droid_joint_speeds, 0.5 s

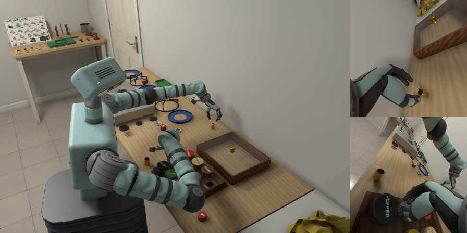R joints 64 27 -62 121 77 -85 48, 331 82 82, 0 0 -100, 26 97 0, 13, tips 13 29 102, 19 54 104, 5 54 104. L joints 64 51 -39 43 112 -74 -24, 660 373 71, 0 0 -100, -79 61 0, 32, tips 13 -17 105, 20 -62 105, 5 -62 105. Torso joints 254. Base. Camera 117 -1016 969, 19 84 -51, 97 -25 -4

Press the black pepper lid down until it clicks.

[-0.16, 0.01, -0.10, 0.14, -0.19, -0.03, 0.08, 0.68, 0.000, 0.000, 0.000, 0.000, 0.000, 0.000, 0.000, 0.000, 0.000, 0.01, -0.02, 0.00, -0.05, 0.00, -0.01, -0.02, 0.61, 0.000, 0.000, 0.000, 0.000, 0.000, 0.000, 0.000, 0.000, 0.000, 0.000, 0.000, 0.000, 0.000]
